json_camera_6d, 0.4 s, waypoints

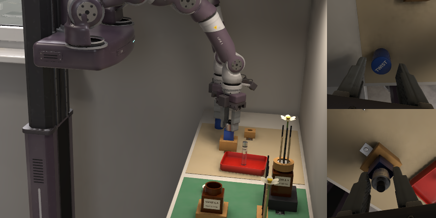R 227 57 1875, -1 95 32, 64 26 -73, 38. L 215 15 2068, -2 94 33, -38 29 -88, 50. Base. Camera 1596, 2 -95 -33
{"right": {"position": [0.227, 0.057, 1.875], "rotation": [0.770, -0.196, 0.607, 0.637, 0.259, -0.726], "gripper": 0.038}, "left": {"position": [0.215, 0.015, 2.068], "rotation": [0.924, 0.147, -0.354, -0.382, 0.294, -0.876], "gripper": 0.050}, "base": [0.000, 0.000, 0.000]}

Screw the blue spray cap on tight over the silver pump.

{"right": {"position": [0.227, 0.056, 1.875], "rotation": [-0.019, -0.328, 0.945, 1.000, 0.004, 0.022], "gripper": 0.038}, "left": {"position": [0.214, 0.051, 2.081], "rotation": [0.924, 0.143, -0.355, -0.382, 0.295, -0.876], "gripper": 0.050}, "base": [-0.001, 0.001, 0.000]}
